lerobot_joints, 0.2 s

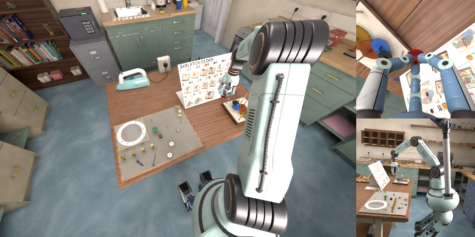R joints 36 30 84 7 58 -54, 438 -321 147, -1 0 -100, 96 27 -1, 7, tips 0 -12 146, 11 6 146, -9 5 147. Torso joints 222. Base. Head -24 55. Camera 41 181 679, 52 -23 -82, -41 -91 0
{"j1.pos": 35.6, "j2.pos": 30.4, "j3.pos": 84.4, "j4.pos": 6.6, "j5.pos": 57.6, "j6.pos": -54.3, "grip.pos": 5, "thumb_x.pos": 0.0, "thumb_y.pos": -12.2, "thumb_z.pos": 145.6, "index_x.pos": 11.4, "index_y.pos": 5.9, "index_z.pos": 146.4, "middle_x.pos": -9.1, "middle_y.pos": 4.6, "middle_z.pos": 146.5, "t1.pos": 222.4, "forward.pos": 0.0, "left.pos": 0.0, "turn_left.pos": 0.0, "pan.pos": -24.1, "tilt.pos": 55.0}

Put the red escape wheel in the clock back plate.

{"j1.pos": 41.0, "j2.pos": 34.6, "j3.pos": 77.7, "j4.pos": 6.6, "j5.pos": 60.6, "j6.pos": -54.5, "grip.pos": 0, "thumb_x.pos": 0.0, "thumb_y.pos": -5.1, "thumb_z.pos": 142.8, "index_x.pos": -0.3, "index_y.pos": -0.3, "index_z.pos": 140.0, "middle_x.pos": 1.7, "middle_y.pos": -0.3, "middle_z.pos": 140.5, "t1.pos": 222.4, "forward.pos": 0.1, "left.pos": 0.0, "turn_left.pos": 0.0, "pan.pos": -23.9, "tilt.pos": 54.9}
